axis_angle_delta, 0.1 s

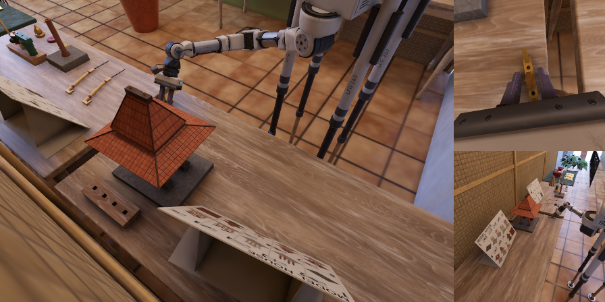R 658 -395 28, 55 19 -81, 34 -94 1, 29. Base. Camera 1051 418 776, -43 -45 -78, -73 69 0

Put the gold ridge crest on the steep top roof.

position: 0.0 0.0 0.0; gripper: 0.3
base: 0.0 0.0 0.0
